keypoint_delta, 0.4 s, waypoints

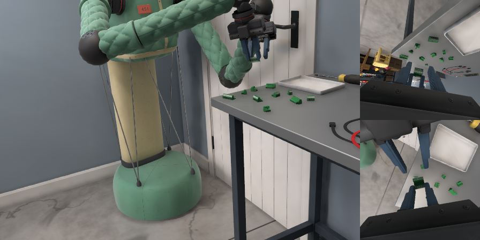R 224 231 1216, 21 97 7, 89 -17 -42, 25. L 250 243 1269, -19 72 -66, 89 -16 -43, 42. Camera 1204, -3 34 94, 100 9 0

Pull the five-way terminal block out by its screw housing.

R500500500521496490478504510 L488500475501500501502501501
